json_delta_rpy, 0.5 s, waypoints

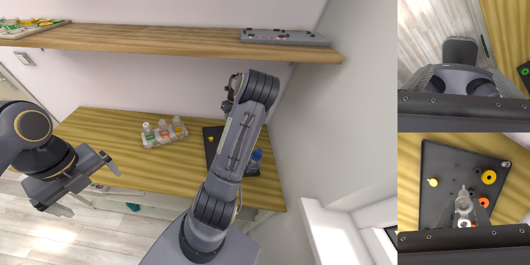R 240 -670 173, 2 -1 -100, -52 -85 0, 32. L 308 -25 369, 0 0 -100, 0 -100 0, 110. Base. Head -54 47. Camera 18 -67 730, 40 -55 -74, -81 -59 0

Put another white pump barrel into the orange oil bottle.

{"right": {"position": {"x": 138.6, "y": 124.4, "z": 58.1}, "rotation": {"roll": -5.3, "pitch": -10.8, "yaw": 0.4}, "grip": 0.27}, "left": {"position": {"x": 0.1, "y": 0.2, "z": -0.1}, "rotation": {"roll": -0.1, "pitch": 0.0, "yaw": 0.0}}, "base": {"forward": -0.1, "left": -0.2, "turn_left": 0.0}, "head": {"pan": 0.1, "tilt": 0.0}}
